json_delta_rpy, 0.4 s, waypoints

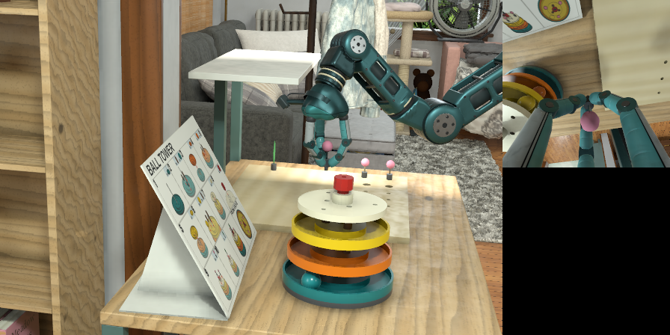R 564 232 193, -6 -1 -100, -64 -77 4, 9, tips 0 -9 152, 13 7 152, -13 8 153. Base. Camera 431 1729 585, 18 -95 -27, -98 -20 3

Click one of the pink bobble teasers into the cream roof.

{"arm": {"position": {"x": -13.6, "y": 99.0, "z": 16.4}, "rotation": {"roll": 1.0, "pitch": -1.9, "yaw": 11.0}, "grip": 0.00, "thumb": {"thumb_x": 0.0, "thumb_y": 7.3, "thumb_z": -3.5}, "index": {"index_x": -16.0, "index_y": -4.0, "index_z": -8.0}, "middle": {"middle_x": 19.0, "middle_y": -9.0, "middle_z": -11.0}}}
